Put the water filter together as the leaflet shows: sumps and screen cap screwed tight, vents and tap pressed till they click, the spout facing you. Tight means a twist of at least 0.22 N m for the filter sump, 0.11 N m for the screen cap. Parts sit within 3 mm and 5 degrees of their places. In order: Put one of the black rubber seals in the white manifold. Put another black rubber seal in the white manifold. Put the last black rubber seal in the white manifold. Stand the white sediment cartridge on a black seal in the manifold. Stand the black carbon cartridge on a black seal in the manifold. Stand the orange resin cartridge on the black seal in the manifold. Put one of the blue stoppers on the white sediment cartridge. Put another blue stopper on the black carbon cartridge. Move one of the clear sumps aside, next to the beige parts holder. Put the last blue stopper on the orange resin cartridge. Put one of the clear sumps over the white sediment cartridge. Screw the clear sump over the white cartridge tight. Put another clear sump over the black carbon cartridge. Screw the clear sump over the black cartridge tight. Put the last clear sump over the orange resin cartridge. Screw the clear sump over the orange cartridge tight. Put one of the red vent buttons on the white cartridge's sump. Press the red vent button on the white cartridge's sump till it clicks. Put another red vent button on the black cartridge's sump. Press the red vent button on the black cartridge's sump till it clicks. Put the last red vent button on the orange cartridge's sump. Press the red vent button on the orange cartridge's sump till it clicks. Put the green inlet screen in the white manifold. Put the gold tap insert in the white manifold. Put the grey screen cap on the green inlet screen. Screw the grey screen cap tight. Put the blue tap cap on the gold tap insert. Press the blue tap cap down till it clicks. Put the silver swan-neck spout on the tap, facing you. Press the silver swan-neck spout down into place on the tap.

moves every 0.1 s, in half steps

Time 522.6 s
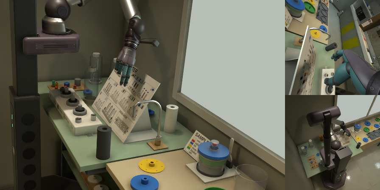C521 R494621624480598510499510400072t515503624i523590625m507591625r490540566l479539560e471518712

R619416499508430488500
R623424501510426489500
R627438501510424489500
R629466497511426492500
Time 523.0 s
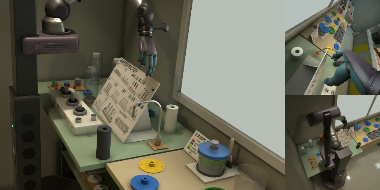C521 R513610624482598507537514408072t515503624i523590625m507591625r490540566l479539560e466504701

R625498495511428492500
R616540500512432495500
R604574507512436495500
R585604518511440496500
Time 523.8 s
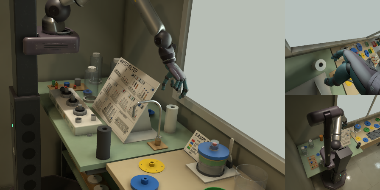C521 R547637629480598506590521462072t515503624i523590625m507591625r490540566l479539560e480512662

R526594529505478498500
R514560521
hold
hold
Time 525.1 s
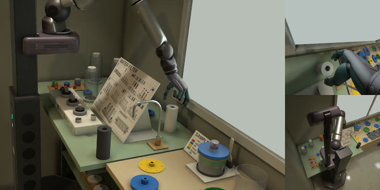C521 R550647632480598506593521469072t515503624i523590625m507591625r490540566l479539560e484521656

hold
hold
hold
R497518501
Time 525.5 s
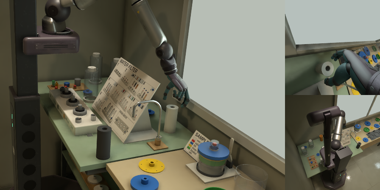C521 R550647632480598506593521469072t515503624i523590625m507591625r490540566l479539560e484521656

R496538503
R496556503
R497556501t500506500i501494500m500494500
R496542500t500512500i501488500m500488500
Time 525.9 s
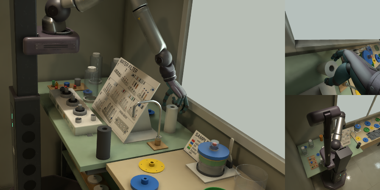C521 R549655633480598506593521469070t515504624i523589625m507589625r490540566l479539560e487526654

R497524501t500512500i500488500m500488500
R497510501501498498500t500511500i500490500m500489500
Rt500498500i500499500m500498500
Rt501507499i500498499m500498499r500500499l500500499
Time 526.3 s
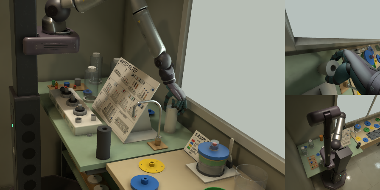C521 R550659633481598506593520470052t514511625i524578626m506578626r490540566l479539560e487529653

Rt502516498i499494499m500495498r500500497l500500497
Rt502524497i499491499m500492498l501500497
Rt501521497m500491498r500500497
Rt501522496i499488498m499489498r500500497l501501498
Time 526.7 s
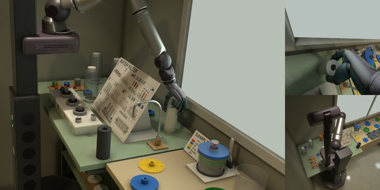C521 R550659633481598506593520470049t515514624i524578625m507578625r490540563l479539557e487529652

R497498501i499487498l501500498
R495482502r500500497l500500498
R492460507r500500497l500500498
R483432516
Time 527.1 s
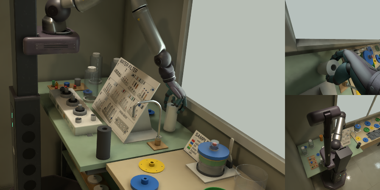C521 R549655633481598506593520470048t515515624i524578625m506578625r490540559l479540554e487527653

R473412531499502502500m500489497r500501497l500501498
R462398550
R455390567
R454388575502498501500r499501499l500501499
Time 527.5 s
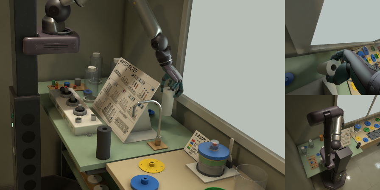C521 R544640640480598506593521469048t515515624i524578625m506578625r490541557l479541552e480512662

R455386581502496501500
R457386581502492501500e423416578
R457386581500488500500r500501499
R455386581500484500500
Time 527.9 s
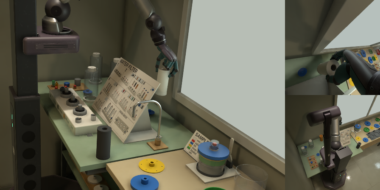C521 R536618656481598505594520474048t515515624i524578625m506578625r490542556l478542551e466496675

R454386580499482502500
R454386580501480503500
R457388581502480501500
R462390581502478501500
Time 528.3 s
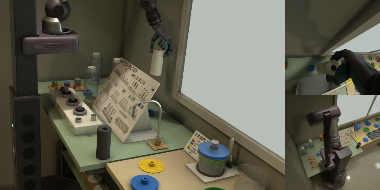C521 R528599670480598503597520485048t515515624i524578625m506578625r490542556l478542551e449485682

R467396580500478500500
R475408568501482498500
R484428555501486498500
R490456533
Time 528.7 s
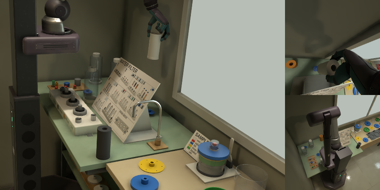C521 R524584682481598501598519495048t515515624i524578625m506578625r490542556l478542551e434479683

hold
R497494501500498500500
hold
hold
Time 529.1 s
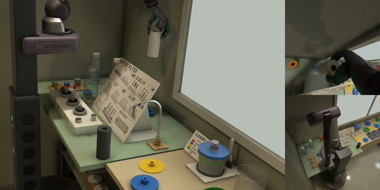C521 R524582683481598501598519497048t515515624i524578625m506578625r490542556l478542551e432478683

R498498499
B496500500
R498498499 B488500500
B478500500
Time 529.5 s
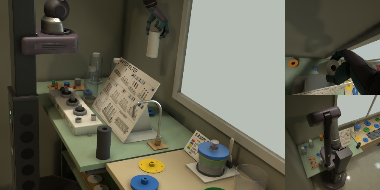C521 R521583682480598501598520497048t515515624i524578625m506578625r490542556l478542551e430478682

B469500500
B461500500
B454501500
B448501500
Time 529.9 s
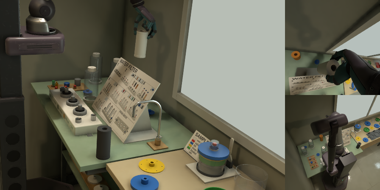C521 R505582674481598501598519497048t515515624i524578625m506578625r490542556l478542551e416478675

B442500500
B437500500
B433500500
B431501501
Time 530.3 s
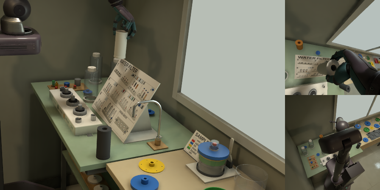C521 R480582661481598501598519497048t515515624i524578625m506578625r490542556l478542551e392478663

B430501501
B430501500
B430500500
B432500500
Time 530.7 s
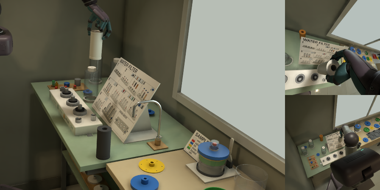C521 R453582648481598501598519497048t515515624i524578625m506578625r490542556l478542551e365478650

B436500500
B440500500
B445500500
B452501500
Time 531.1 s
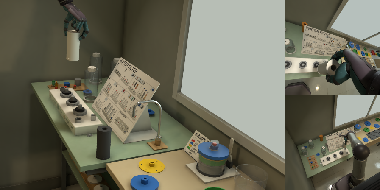C521 R431582637481598501598519497048t515515624i524578625m506578625r490542556l478542551e342478638

B459501500
B467500500
B475500500
B484500500
